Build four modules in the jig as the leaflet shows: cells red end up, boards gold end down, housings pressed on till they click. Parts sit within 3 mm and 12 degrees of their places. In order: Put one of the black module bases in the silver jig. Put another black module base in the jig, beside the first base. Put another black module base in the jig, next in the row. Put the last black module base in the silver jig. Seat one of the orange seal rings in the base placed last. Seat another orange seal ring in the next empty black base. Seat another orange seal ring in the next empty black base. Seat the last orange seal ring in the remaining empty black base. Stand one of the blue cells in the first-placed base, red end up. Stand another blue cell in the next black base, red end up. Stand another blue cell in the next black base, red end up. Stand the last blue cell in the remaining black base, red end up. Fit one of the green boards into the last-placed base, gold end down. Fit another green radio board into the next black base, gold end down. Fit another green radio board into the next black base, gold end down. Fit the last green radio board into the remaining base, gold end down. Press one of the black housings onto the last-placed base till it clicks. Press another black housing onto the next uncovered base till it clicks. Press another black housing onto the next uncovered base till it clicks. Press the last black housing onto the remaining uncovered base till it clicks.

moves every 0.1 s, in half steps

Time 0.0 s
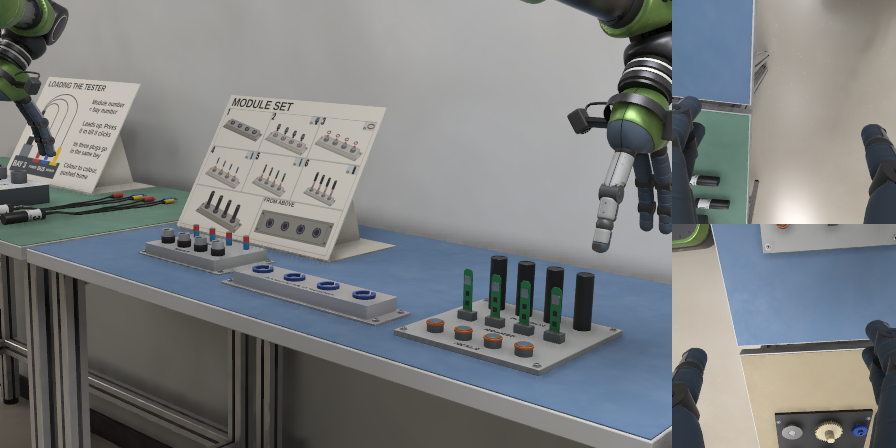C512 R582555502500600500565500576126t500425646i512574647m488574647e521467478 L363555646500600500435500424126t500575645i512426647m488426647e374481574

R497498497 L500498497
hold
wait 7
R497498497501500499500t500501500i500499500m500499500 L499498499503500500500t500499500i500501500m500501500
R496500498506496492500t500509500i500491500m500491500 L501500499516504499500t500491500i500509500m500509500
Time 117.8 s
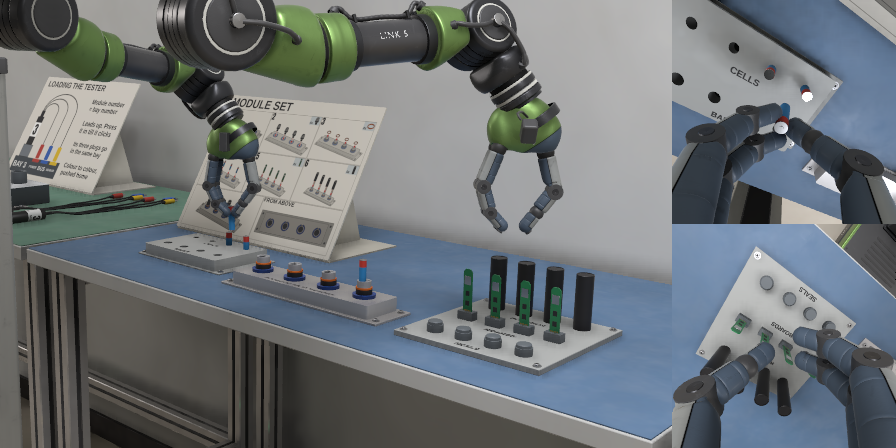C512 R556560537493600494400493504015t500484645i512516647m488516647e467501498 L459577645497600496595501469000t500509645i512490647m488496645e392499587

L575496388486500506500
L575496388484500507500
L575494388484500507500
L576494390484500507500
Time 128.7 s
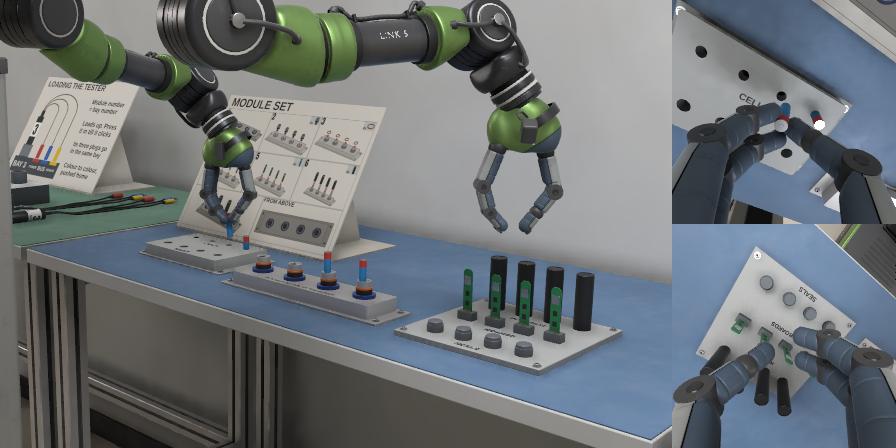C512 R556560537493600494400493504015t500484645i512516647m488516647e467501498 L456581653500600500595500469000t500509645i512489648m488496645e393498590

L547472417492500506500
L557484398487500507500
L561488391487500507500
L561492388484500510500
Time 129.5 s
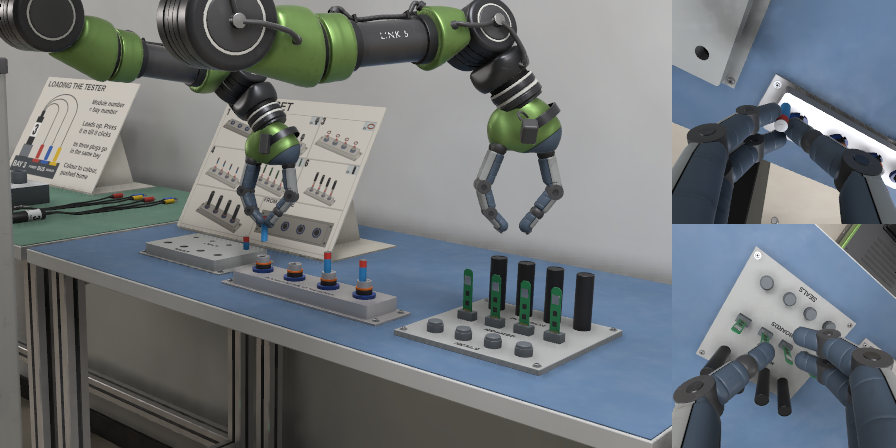C512 R556560537493600494400493504015t500484645i512516647m488516647e467501498 L474576619490598485595505468000t500509645i512489648m488496645e396499583

L559494393483500508500
L554496401484500507500
L545500415486500506500
L531506441490500504500
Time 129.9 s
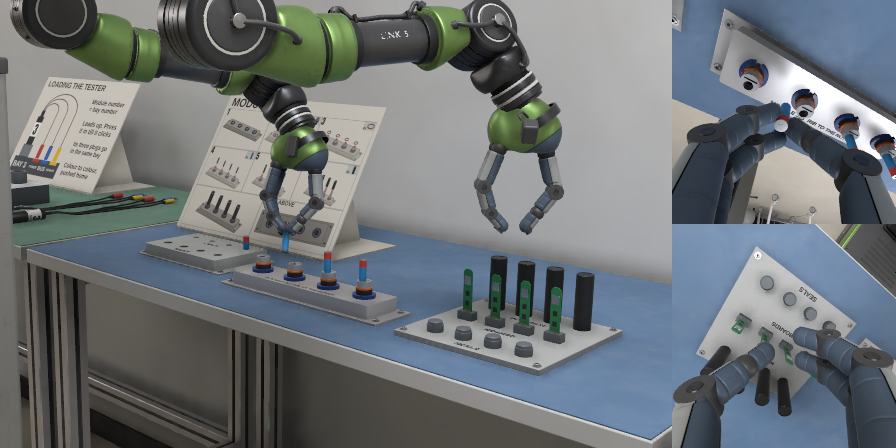C512 R556560537493600494400493504015t500484645i512516647m488516647e467501498 L484576602485596476594507468000t500509645i512489648m488496645e402497582

L518508465493500501500
L507508482496500501500
L501506493
L500502497
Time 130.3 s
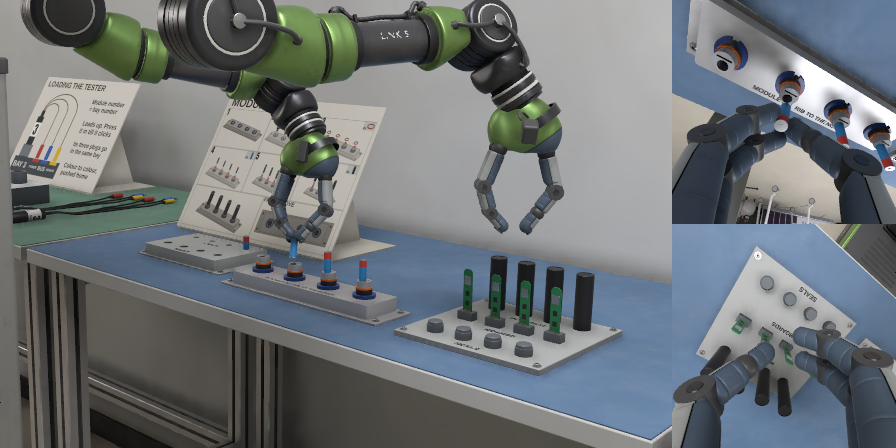C512 R556560537493600494400493504015t500484645i512516647m488516647e467501498 L486577597483595473594508468000t500509645i512489648m488496645e405497582

hold
hold
hold
L499502499504500499500
L499506499511502500500
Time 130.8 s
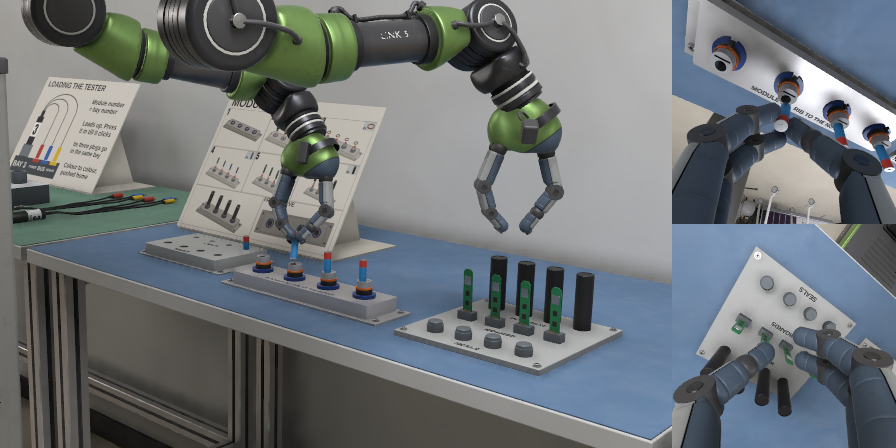C512 R556560537493600494400493504015t500484645i512516647m488516647e467501498 L487577597484595474594507468000t500509645i512489648m488496645e405497582

L499508496513502501500
L500508497510502501500
L499506499
L499504501503500500500
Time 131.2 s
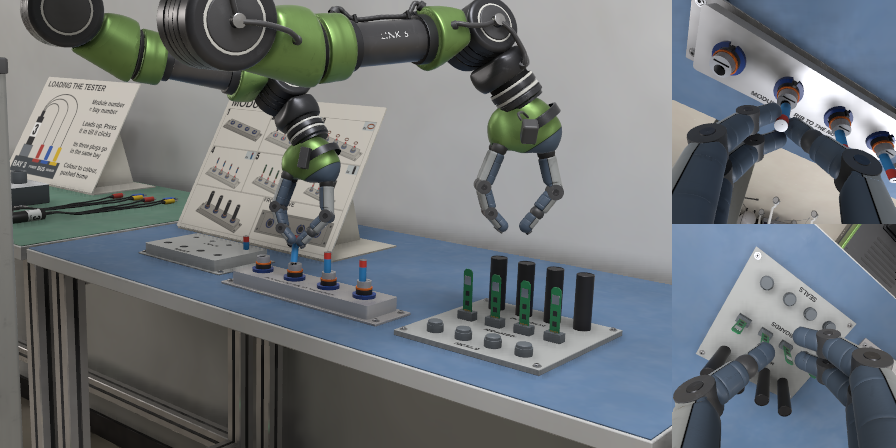C512 R556560537493600494400493504015t500484645i512516647m488516647e467501498 L487579597483596479594510467000t500509645i512489648m488496645e405497581

hold
L497500503
L497500500504500499500
L497502497511500497500t500495498i500510495
L494502492520500494500
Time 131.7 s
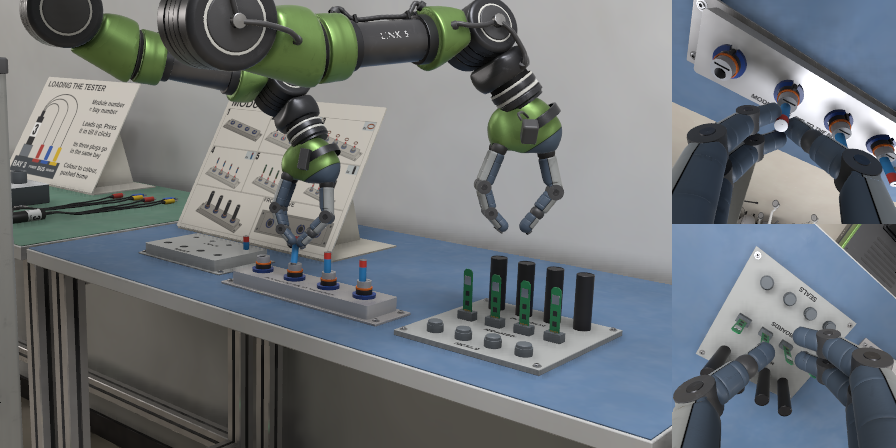C512 R556560537493600494400493504015t500484645i512516647m488516647e467501498 L487579598483597482594510467000t500509645i512489648m488496645e404497580

L493504487525500492500
L493504484530500490500
L493506484530500490500
L494506486527500490500
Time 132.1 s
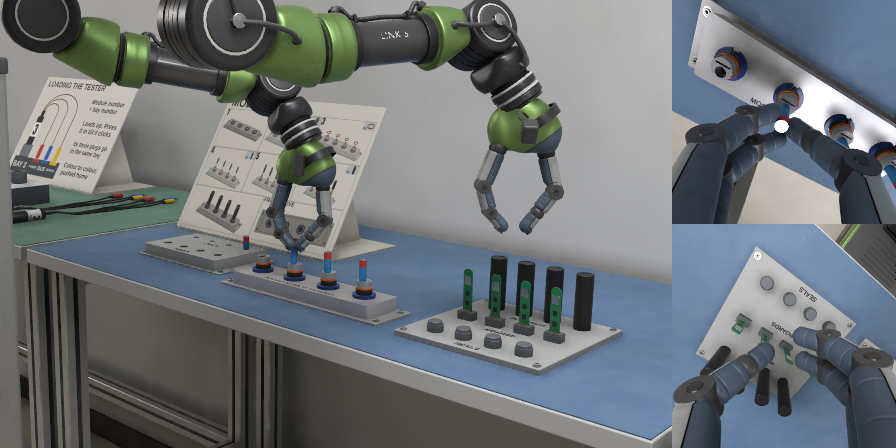C512 R556560537493600494400493504015t500484645i512516647m488516647e467501498 L486580596488599497594511469000t500509645i512489647m488496645e398499576

L496510490521500493500
L496510493514500494500
hold
hold
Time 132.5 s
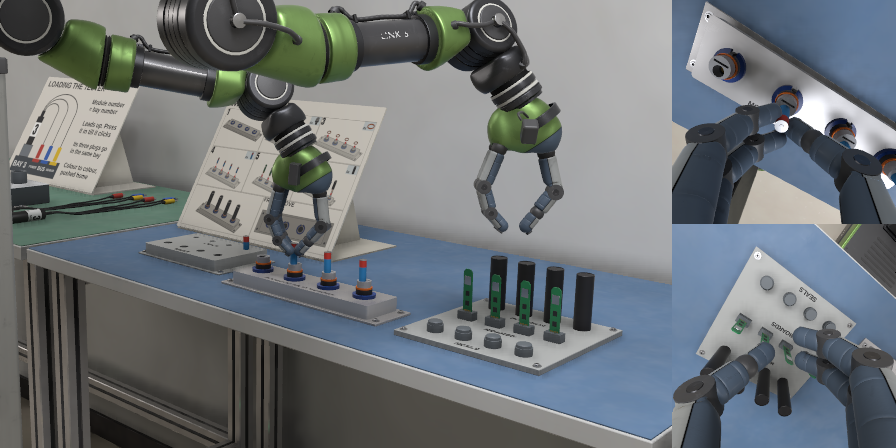C512 R556560537493600494400493504015t500484645i512516647m488516647e467501498 L486582595491599507595511470000t500509645i512489647m488496645e394500574

L497500500501500499500
hold
hold
Lt500496499i500510497
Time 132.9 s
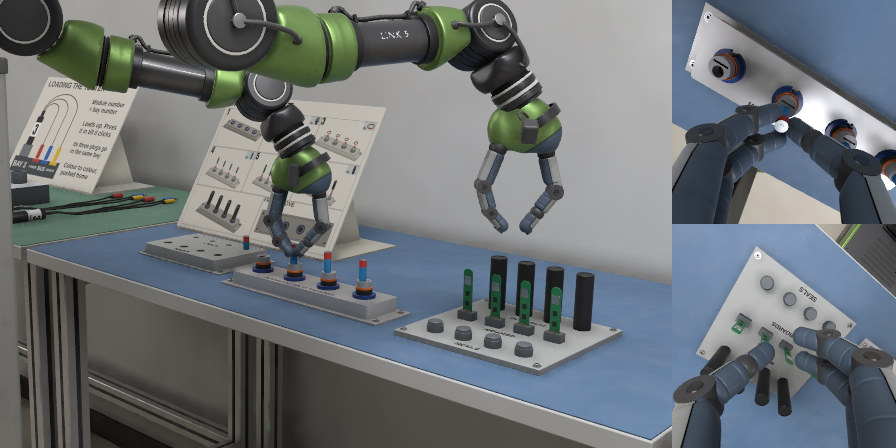C512 R556560537493600494400493504015t500484645i512516647m488516647e467501498 L486582595491599507595510470000t500509645i512489647m488496645e394500574

Lt500498499i500505498
Lt500500499i500499500
Lt500501500i500498500m500498500
Lt500503500i500497500m500496500
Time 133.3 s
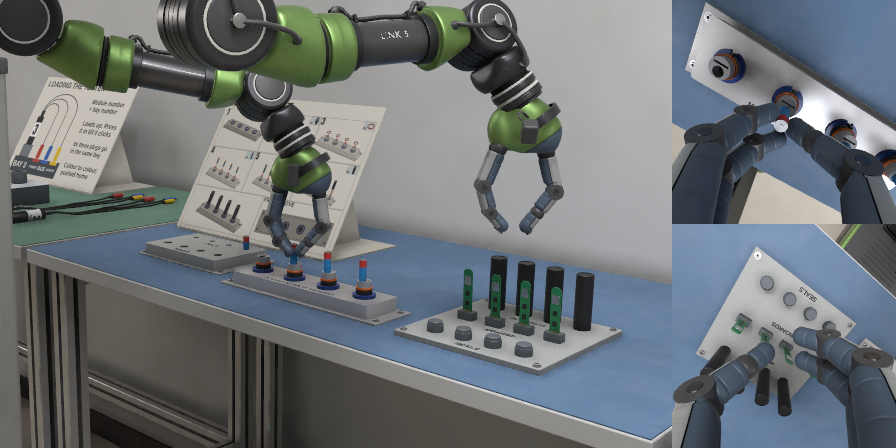C512 R556560537493600494400493504015t500484645i512516647m488516647e467501498 L486582595492599507595510470001t500510645i512487648m488495645e394500574

Lt500504500i500497499m500495500
Lt500508500i500494499m500492501
Lt500506500i500496499m500492501
Li500498500
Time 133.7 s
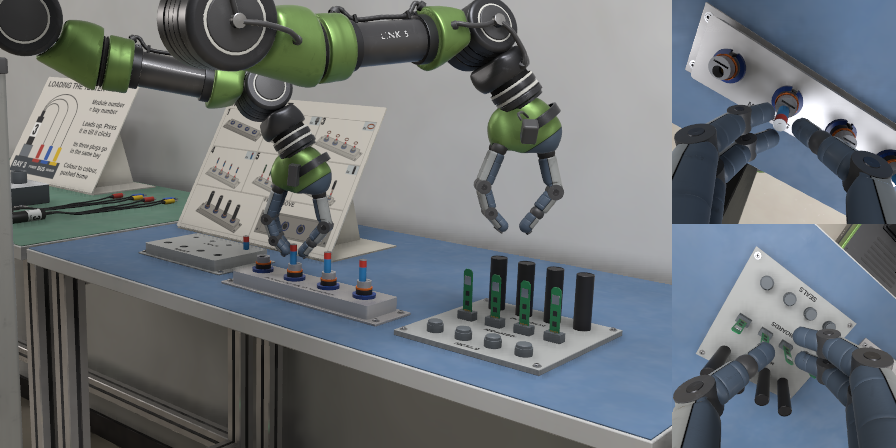C512 R556560537493600494400493504015t500484645i512516647m488516647e467501498 L486582595492599507595510470014t500516646i512483647m488488645e394500574

Lm500496501
Li500501500
L499494499
L499488499
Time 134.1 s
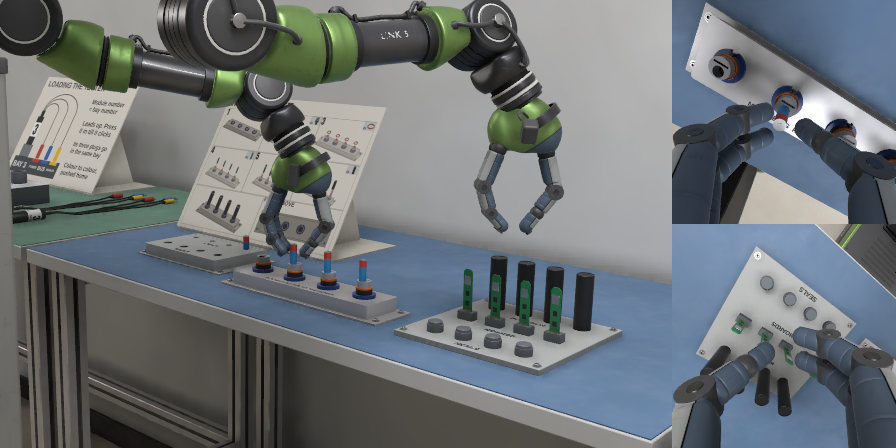C512 R556560537493600494400493504015t500484645i512516647m488516647e467501498 L486582595492599507595510470017t500518646i512483647m488484646e394500574

L497478500
L497468500i500499500m500499501
L492464511t500501500m500498501
L486466528m500498500
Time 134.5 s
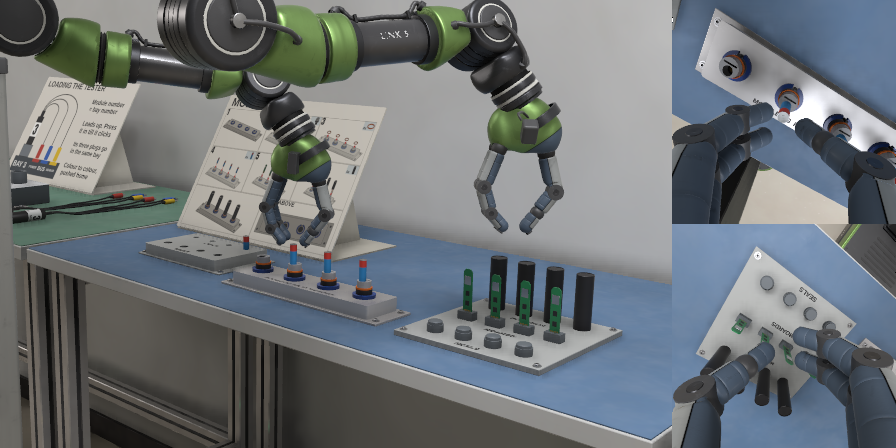C512 R556560537493600494400493504015t500484645i512516647m488516647e467501498 L485577595492599507595510470018t500518646i512483647m488483647e393500573

L473478555499500499500
L462494581497500497500
L450506603496500496500
L445514615496500496500
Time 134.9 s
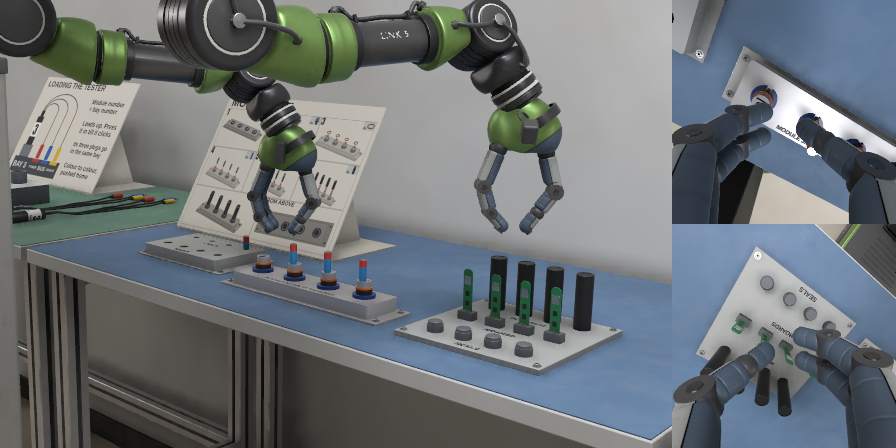C512 R556560537493600494400493504015t500484645i512516647m488516647e467501498 L480576609493600505595508470019t500519646i512482647m488482646e390500574

L445516620497500494500
L445516620497500494500
L445516620497500494500
L445516620497502494500
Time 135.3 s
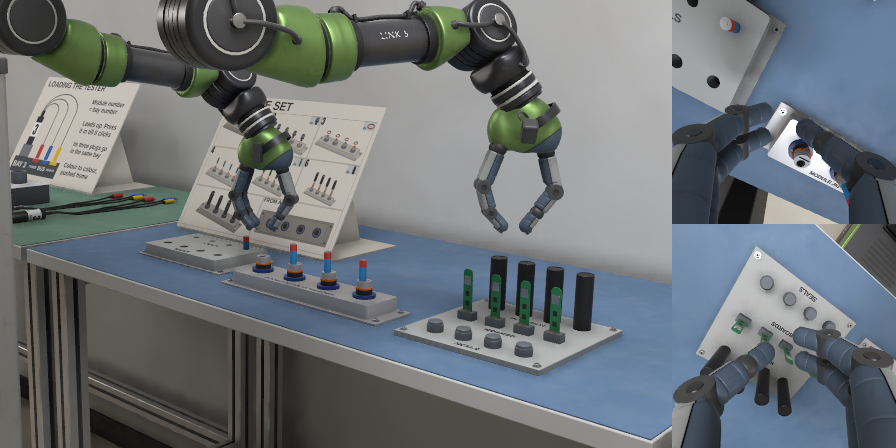C512 R556560537493600494400493504015t500484645i512516647m488516647e467501498 L471579629497600503595504470019t500519646i512482647m488482646e391500579

L449516613497502494500
L453518600496500496500
L463520576497500497500
L475520551497500497500
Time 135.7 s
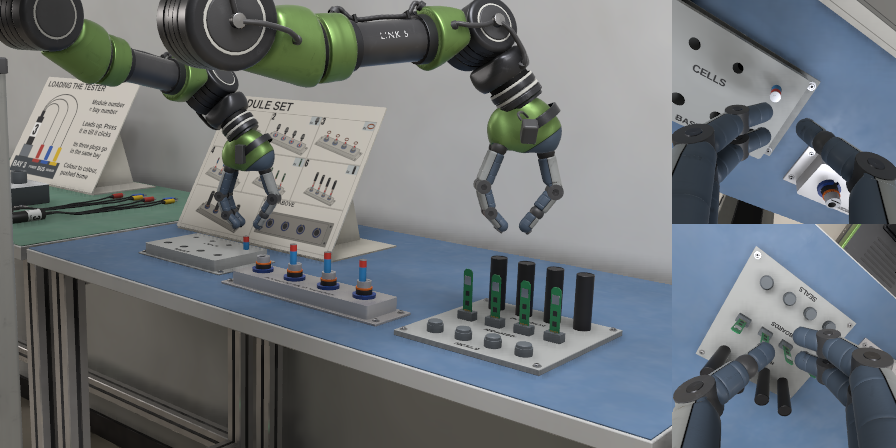C512 R556560537493600494400493504015t500484645i512516647m488516647e467501498 L464582645500600500595500469019t500519646i512482647m488482646e394498587

L486516525
hold
hold
hold
L499500499
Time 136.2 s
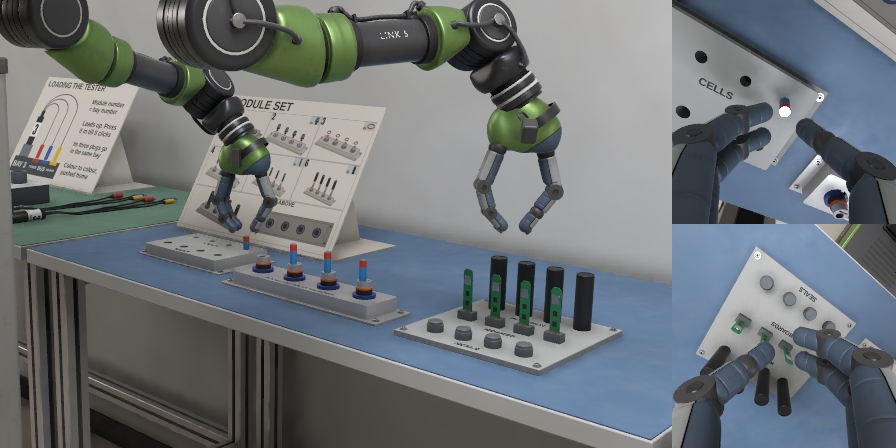C512 R556560537493600494400493504015t500484645i512516647m488516647e467501498 L463584647500600500595500469019t500519646i512482647m488482646e395498589

L499510499
L499522499503500500500
L500528500
L499530499
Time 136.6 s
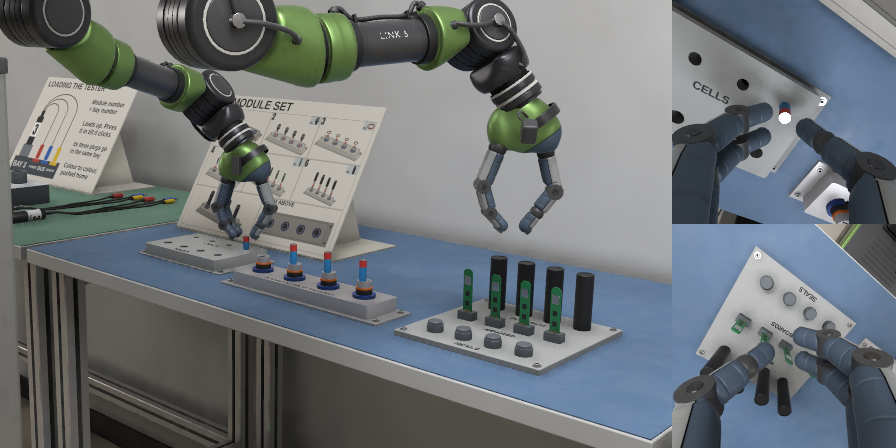C512 R556560537493600494400493504015t500484645i512516647m488516647e467501498 L463587647500600501595500469019t500519646i512482647m488482646e396497590

L499522499
L499516499
L499508499
hold
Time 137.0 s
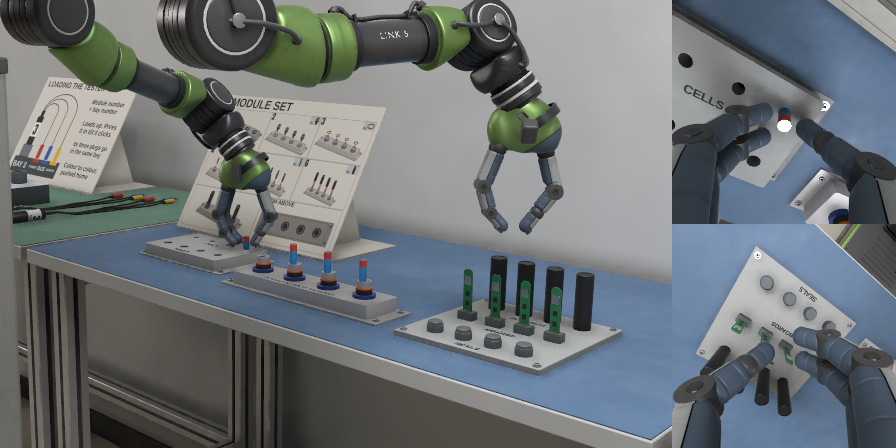C512 R556560537493600494400493504015t500484645i512516647m488516647e467501498 L463590647500600501595500469019t500519646i512482647m488482646e397497591

hold
Lt500495500i500505500m500504500
Li500506500m500505500
Lt500495500
Lt500494500i500506500m500505500
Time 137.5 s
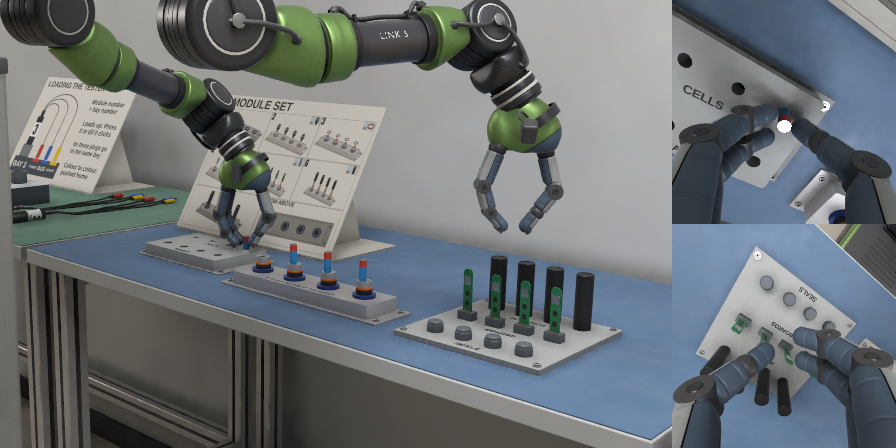C512 R556560537493600494400493504015t500484645i512516647m488516647e467501498 L463590647500600501595500469011t500514646i512487647m488486647e397497591

Lt500495500i500506500m500505500
Lt500495500i500506500m500505500
Lt500500499i500501499m500505500
Lt500500499m500505500
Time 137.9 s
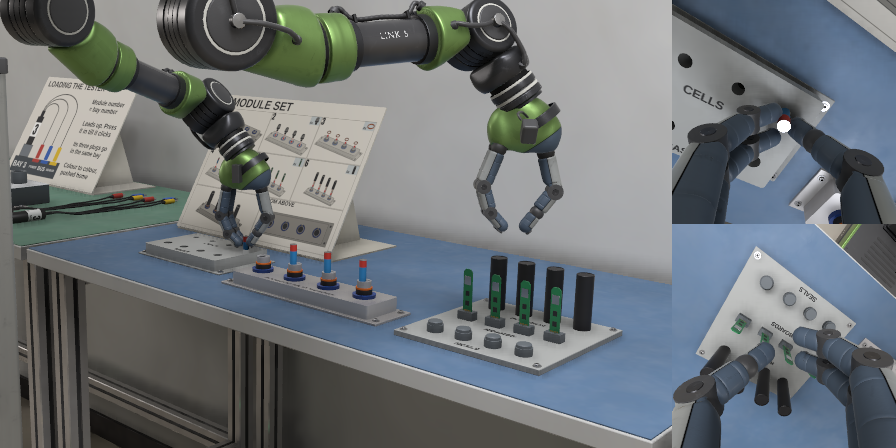C512 R556560537493600494400493504015t500484645i512516647m488516647e467501498 L463590647500600501595500469004t500511646i512490648m488491647e397497591

Lt500497499i500504498m500501500
Lt500493498i500507498m500502499
Lt500491497i500508498m500502498
Li500508497
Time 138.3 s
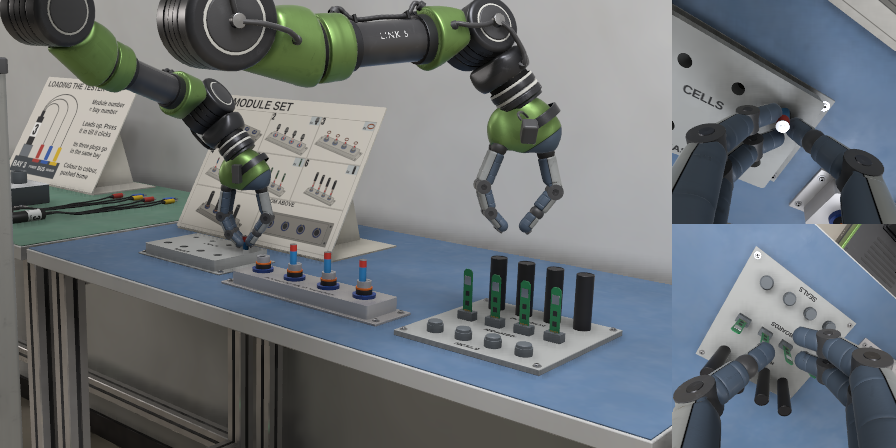C512 R556560537493600494400493504015t500484645i512516647m488516647e467501498 L463590647500600501595500469001t500509645i512489648m488494646e397497591

Lt500494498i500509497
hold
hold
L497490500
L497478500
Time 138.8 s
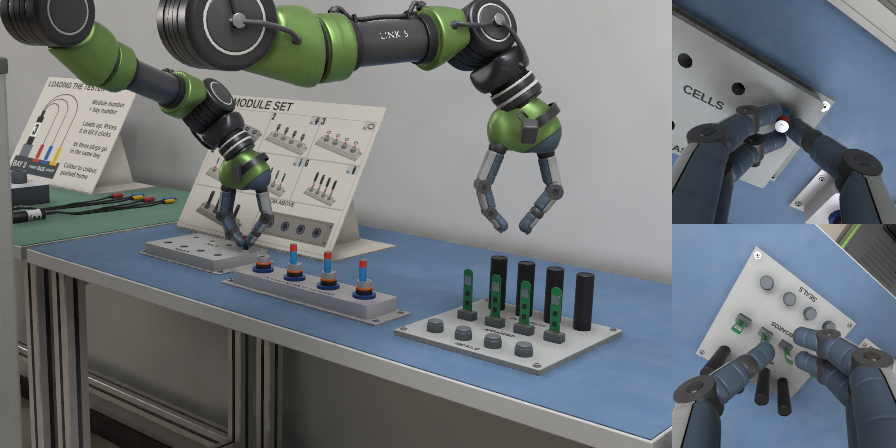C512 R556560537493600494400493504015t500484645i512516647m488516647e467501498 L463590647500600501595500469000t500509646i512489648m488496645e397497591

L499460499
L500448494
L504446476496500501500
L511448455493500504500
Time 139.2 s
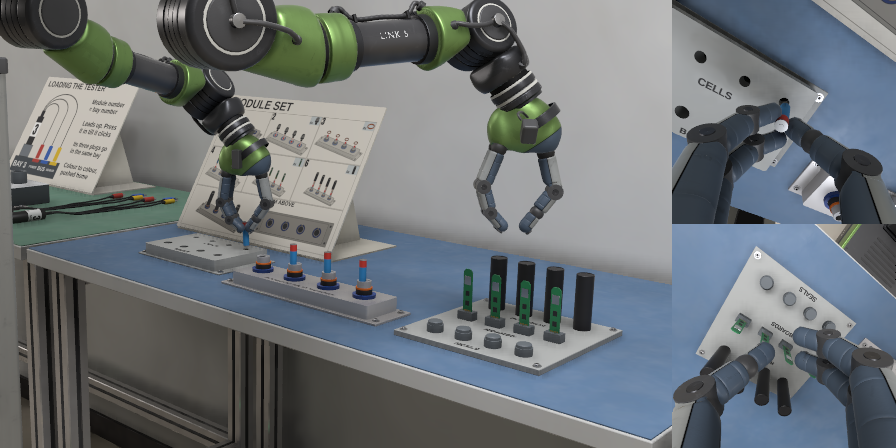C512 R556560537493600494400493504015t500484645i512516647m488516647e467501498 L463583647500600501595500469000t500509645i512489648m488496645e394498588

L521460422486500508500
L530470397483500511500
L535480377477500514500
L535484371476502516500
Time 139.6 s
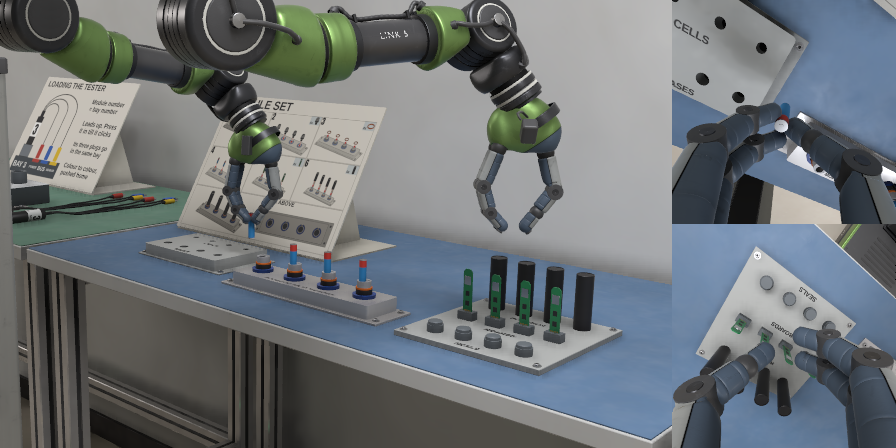C512 R556560537493600494400493504015t500484645i512516647m488516647e467501498 L467578631494600492595503469000t500509645i512489648m488496645e393499583

L534488378473502516500
L530492391475502514500
L523500421480500511500
L514506449486500508500
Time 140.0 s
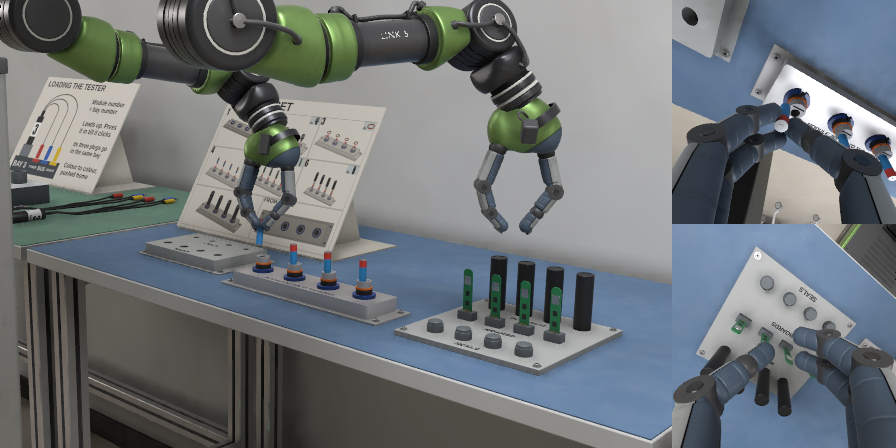C512 R556560537493600494400493504015t500484645i512516647m488516647e467501498 L473576613486597479594507467000t500509645i512489648m488496645e396499581

L506508475
hold
L499502496497500500500
hold
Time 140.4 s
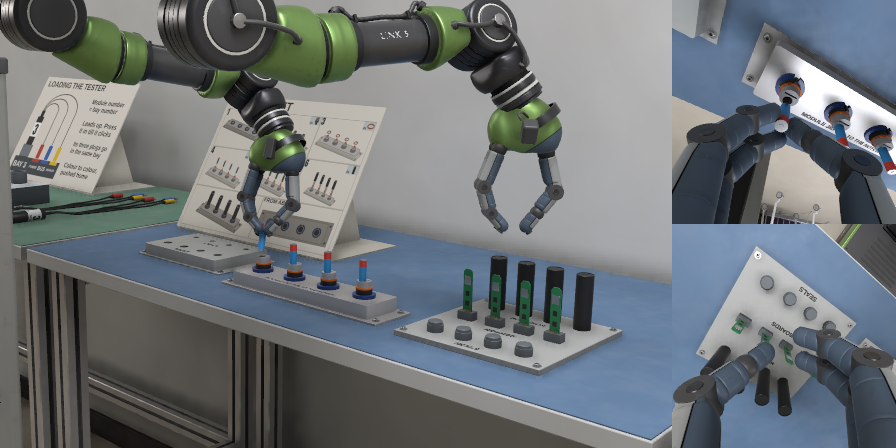C512 R556560537493600494400493504015t500484645i512516647m488516647e467501498 L474577609483596476594508467000t500509645i512489648m488496645e397499582

hold
hold
L499502499503500500500
L500504497507500499500
L500508497508500500500
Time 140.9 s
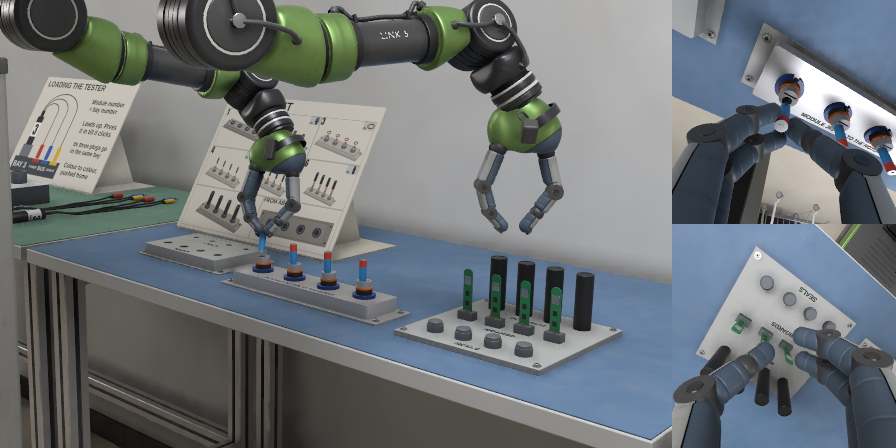C512 R556560537493600494400493504015t500484645i512516647m488516647e467501498 L474578609484596476594508467000t500509645i512489648m488496645e397499582

L500508497507500499500
L499508499
hold
L499502501
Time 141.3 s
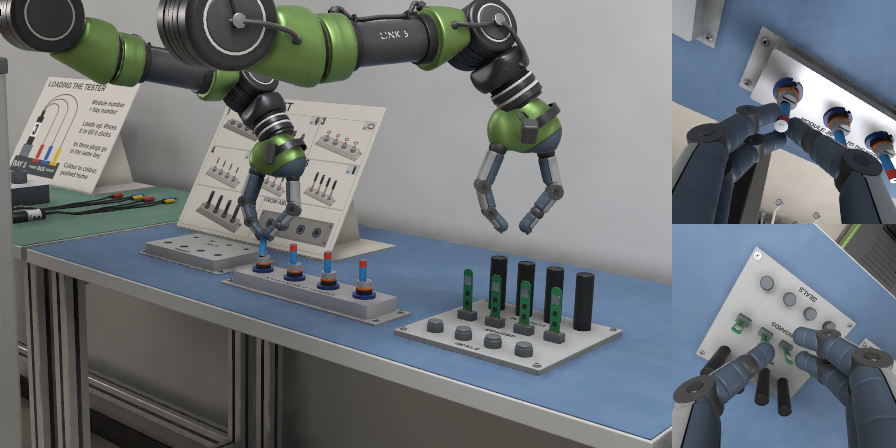C512 R556560537493600494400493504015t500484645i512516647m488516647e467501498 L474579609484596479594509467000t500509645i512489648m488496645e397499581

hold
L497500500504500499500
L497502497511500497500
L494502492520500494500
